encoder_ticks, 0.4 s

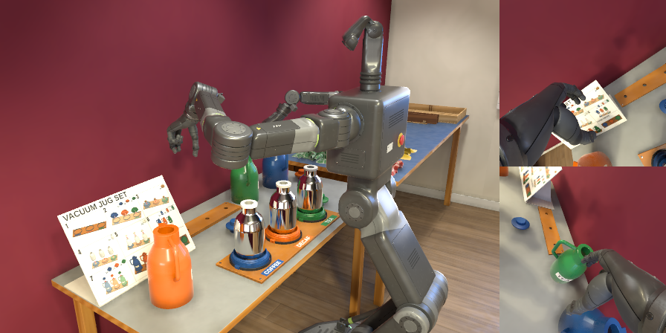R joints 76 56 -76 87 93 -56 -18, 539 -267 276, -1 0 -100, 71 70 0, 92, tips 15 -7 124, 24 100 126, 7 100 126, -10 40 66, -21 39 60. L joints 93 71 -77 110 73 -75 40, 482 339 402, 1 -1 -100, -100 0 -1, 67, tips 15 -6 124, 24 -88 125, 6 -88 125, -10 -41 66, -22 -39 60. Torso joints 369. Base. Camera -487 1312 811, 56 -76 -33, -81 -58 -2
2911,2691,1183,3043,3106,1410,1845,92,15,-7,124,24,100,126,7,100,126,-10,40,66,-21,39,60,3107,2853,1168,3294,2875,1197,2503,67,15,-6,124,24,-88,125,6,-88,125,-10,-41,66,-22,-39,60,369,0,0,2048

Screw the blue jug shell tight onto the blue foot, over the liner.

2920,2659,1212,2768,3201,1361,1632,91,15,-6,124,24,100,126,6,100,126,-10,40,66,-21,39,60,3107,2853,1167,3294,2875,1197,2503,67,15,-6,124,24,-88,125,6,-88,125,-10,-41,65,-21,-39,60,369,0,0,2048
